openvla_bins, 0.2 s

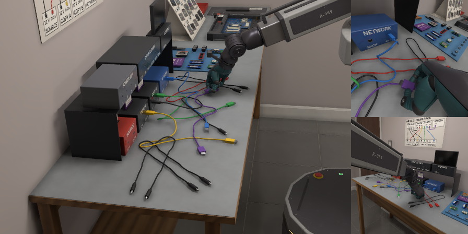R 134 -95 1867, -25 96 12, -21 -17 96, 2, tips 17 30 105, 19 60 103, 6 34 82, -9 30 75, -17 31 66. Base. Camera 777, -4 -89 -46

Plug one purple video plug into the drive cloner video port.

128 128 128 128 128 128 0 128 129 127 128 127 128 128 128 126 128 128 127 128 127 126 128 128 128
